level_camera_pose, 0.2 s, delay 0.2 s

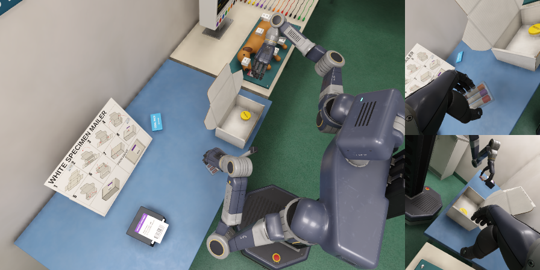R 301 944 879, -5 99 -9, -45 -10 -89, 71, tips 15 4 125, 21 89 125, 4 90 125, -13 89 122, -27 92 108. L 64 986 405, -1 100 0, 60 0 -80, 47, tips 14 -14 124, 21 -76 125, 4 -77 125, -13 -77 122, -27 -73 109. Base. Camera 1923, 0 88 48, 100 0 0
R575736470495599491455490411071t500500500i500500500m500500500r500500500l500500500 L516747351499600500560500420047t500500500i500500500m500500500r500500500l500500500 B500500500

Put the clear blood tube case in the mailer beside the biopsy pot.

R575736470495599491455490411070i500501501r500501500 L529745373500600500561500421032t500485498i500508499m500505499r500502500
